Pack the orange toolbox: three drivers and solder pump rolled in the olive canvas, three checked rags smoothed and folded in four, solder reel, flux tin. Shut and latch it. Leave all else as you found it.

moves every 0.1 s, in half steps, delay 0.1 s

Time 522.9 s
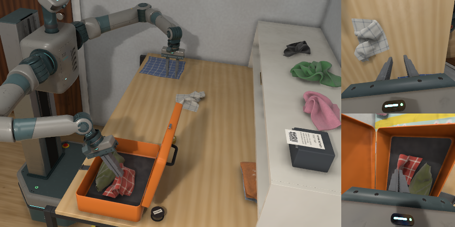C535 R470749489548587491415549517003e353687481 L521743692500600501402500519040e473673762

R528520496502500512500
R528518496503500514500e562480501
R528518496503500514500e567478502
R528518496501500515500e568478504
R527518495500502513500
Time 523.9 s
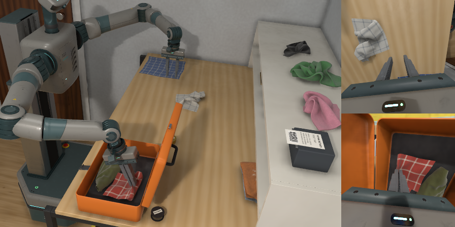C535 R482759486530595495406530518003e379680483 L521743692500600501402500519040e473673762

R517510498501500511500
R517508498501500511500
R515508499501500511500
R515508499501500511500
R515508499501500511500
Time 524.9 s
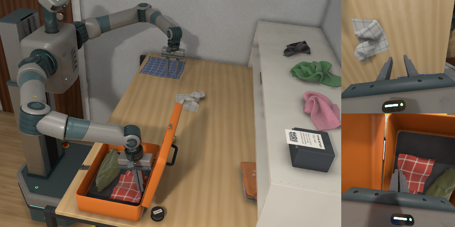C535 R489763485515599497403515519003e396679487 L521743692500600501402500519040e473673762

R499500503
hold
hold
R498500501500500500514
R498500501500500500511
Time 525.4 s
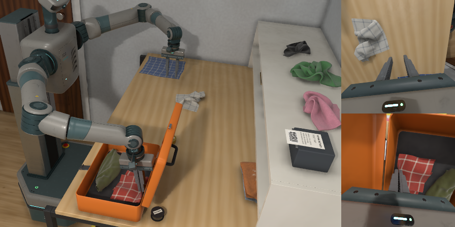C535 R490764485514599497403514519017e396679487 L521743692500600501402500519040e473673762

R498498501
hold
hold
hold
hold
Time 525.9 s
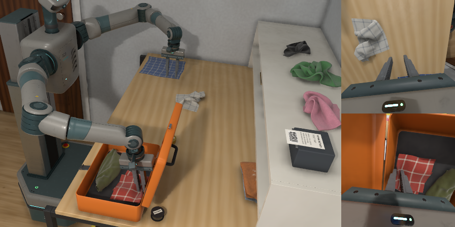C535 R489764485514599497403514519014e396679487 L521743692500600501402500519040e473673762

hold
R496496502
R496496502501500502500
R496492502
R496488502
R496482502
R495478503
R495474503
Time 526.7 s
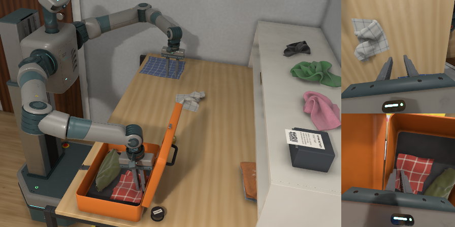C535 R489761485513599498403513519014e396679487 L521743692500600501402500519040e473673762

R493472504
R489470506e498484501
R485468510501500502500
R480466513
R477464517500500504500
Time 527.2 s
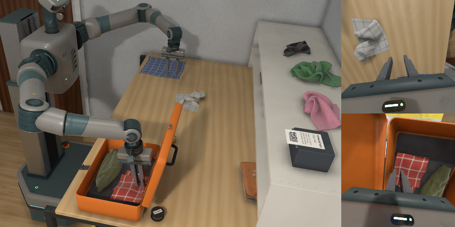C535 R486755487513599498403513519014e393676487 L521743692500600501402500519040e473673762

R475462516
R474462519500500504500
R475462518502500504500
R475464518503500505500
R481470515
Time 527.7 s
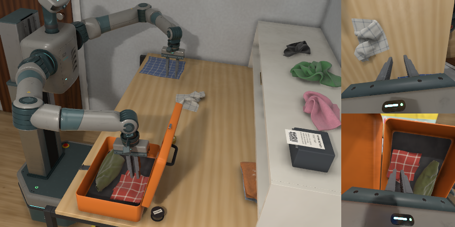C535 R481747490509600499402510519014e390673486 L521743692500600501402500519040e473673762

R485478510
R490486507
hold
hold
hold
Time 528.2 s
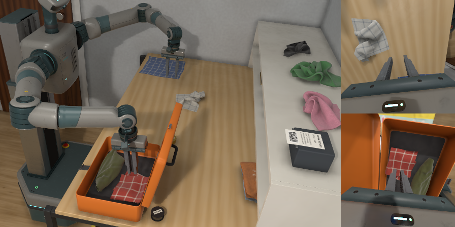C535 R480745491509600499402509519014e389673486 L521743692500600501402500519040e473673762

R499494507498500501528 L499498498500500500504
R498488513 L500498496
R496478527498496501500 L499498489
R495470537 L498500483
R495464546500494500500 L499500478
R495460550500494500500 L500500475497500499500
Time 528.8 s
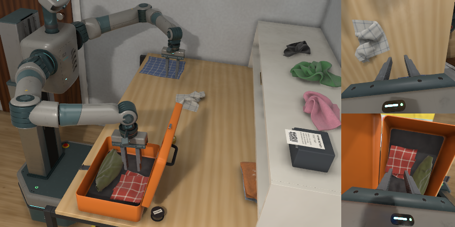C535 R479741497508600498402509517042e389671486 L521743689500600501402500519044e475673760

R494458553500492500500 L499498473
R496458556498492501500e514474509 L499498473
R501460561498490501500 L499498473
R509468568498486501500 L502498474
R523478581498480501500 L504500473496498500500
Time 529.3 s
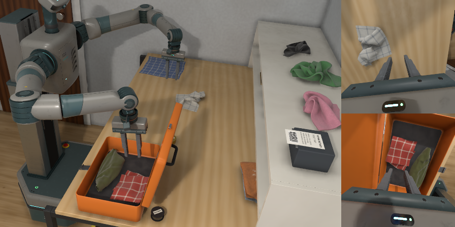C535 R480733509508600498401509510042e391666488 L521743683500600500402500519044e477673756

R535486595497474499500 L505500472496496500500
R546494607497470499500e576476536 L506502474494494501500
R552498613496468497500e582476542 L506502474494492501500
R554500617496468497500e587478548 L508500473493492499500
R554500617496466497500e589484552 L508500473493494499500
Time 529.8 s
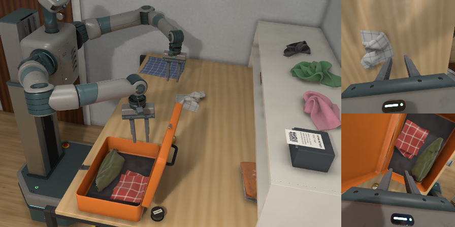C535 R488731529509600497401509491042e406661495 L523744677499600496401500515044e479674752

R556500617496466497500e589486556 L508500473495494498500
R555500616497466499500e590488563 L508500473493494499500
R555500616496466497500e591492567 L508500473493492499500
R555502616496466497500e589492573 L506498474493492499500
R555502616496466497500e586494576 L506500474494494501500
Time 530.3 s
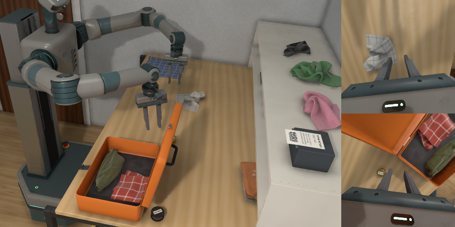C535 R502732556511599496408509463042e425658509 L525744671500600491400501510044e480674749

R556502613496466497500e584498580 L505500472494494501500
R558506607496466497500e579506580 L507502471494494501500
R559510598496466497500e575512580 L508502473495494498500
R561516588496466497500e569518578 L506504474495494498500
R560522579496466497500e565520579 L506506474493494499500
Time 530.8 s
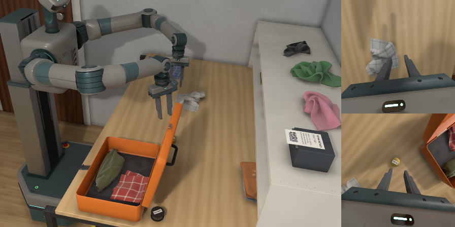C535 R515734579513599496420508440042e442658526 L527745665500599487400501505044e482676746

R563526571495466498500 L505506472493494499500
R564528568495466498500 L506506474494494501500
R564530568495468498500 L505506475494496501500
R564530568495468498500 L505506475494496501500
R564530568495468498500 L504506473493496499500
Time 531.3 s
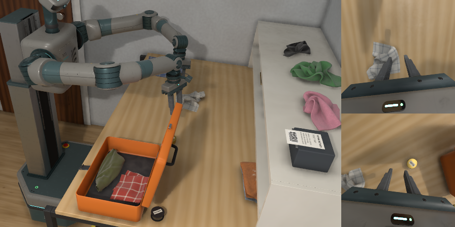C535 R529741594513599496438505422042e454664543 L529747659500598482400500501044e483678743

R564528568495466498500 L505506472493494499500
R563528566494466497500 L506506474493494499500e507504483
R562528564494466497500 L506506474494494501500e507504480
R560526561494468497500 L505506475496496500500e507508480
R555524557495472498500 L503504476496496500500
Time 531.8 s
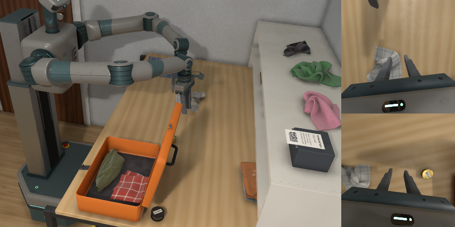C535 R542747608515599495457502410042e463672564 L530749654501598478400500497044e484679741

R542518544495478498500 L501504481496496500500
R527512529496486497500 L501500488
R514504513 L499500494
L497498495
hold
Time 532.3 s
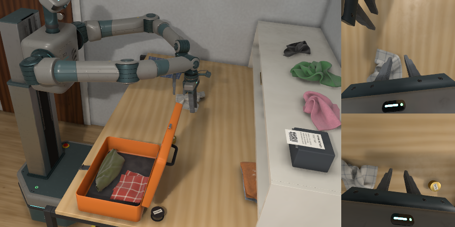C535 R550750616516599494469499405042e466676576 L531750651501597476400500495044e485680739

hold
hold
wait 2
R495496496
R497498495
R497498495
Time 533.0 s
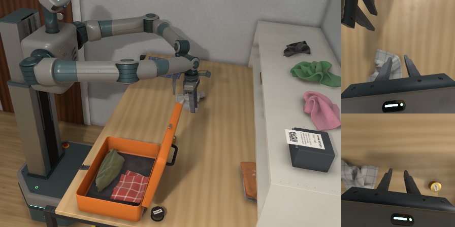C535 R550750615516599494469499405042e466676575 L531750651501597476400500495044e485680739

hold
hold
hold
B500508500
B500523501
B500539501
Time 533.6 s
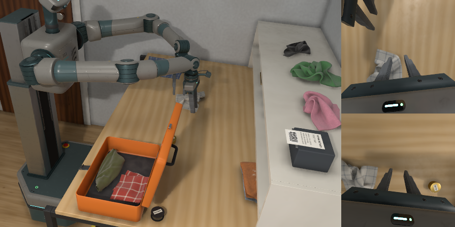C535 R550750616516599495469500405042e467676579 L531750652501597476400500495044e486680743

R498498513498498501500 B500549501
B500553502
B500548502
B500536501
B500520500
